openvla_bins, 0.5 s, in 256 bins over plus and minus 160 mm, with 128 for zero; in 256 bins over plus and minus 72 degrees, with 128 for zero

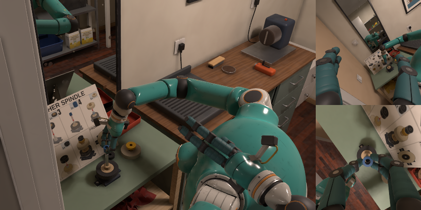R -195 161 1308, -35 77 53, -28 -63 73, 15, tips 0 -20 145, 12 12 147, -12 12 146. L 106 63 718, -53 -52 67, 64 28 72, 126, tips 0 75 145, 12 -74 147, -12 -74 147. Base. Camera 1085, 6 -80 -59

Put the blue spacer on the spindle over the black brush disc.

128 132 131 128 128 128 0 128 128 128 128 128 128 128 128 128 128 128 128 128 128 128 255 128 128 128 128 128 128 128 128 128 128 128 128
